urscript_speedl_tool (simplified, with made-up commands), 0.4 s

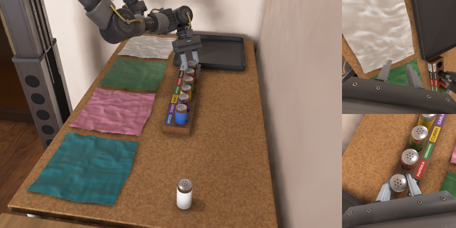R 87 607 1112, 22 86 -45, -90 0 -44, 39. L -132 544 1376, 34 94 -6, 72 -30 -63, 40. Base. Camera 677, 0 61 80, 100 0 0

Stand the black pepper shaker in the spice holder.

right: speedl(in_tool([0.001, 0.003, 0.000, 0.00, 0.00, 0.00]), a=5)
right: rq_move(135)
left: speedl(in_tool([0.000, 0.000, 0.000, 0.00, 0.00, 0.00]), a=5)
left: rq_move(162)
set_base([0.000, 0.000, 0.000])
